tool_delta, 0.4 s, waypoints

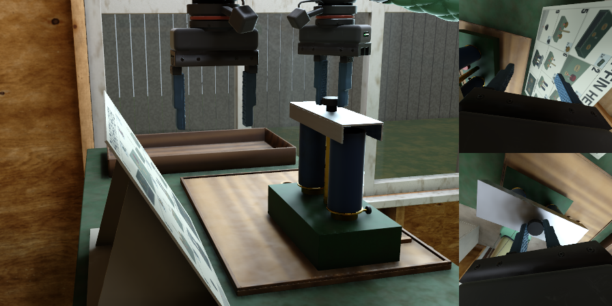R 172 132 895, 0 100 0, -77 0 63, 30. L -22 133 720, -1 100 0, -97 -1 -23, 83. Camera 388, 0 24 97, 100 1 0

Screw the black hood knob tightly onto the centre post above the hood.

R500500501500500597490 L500500500501500501500
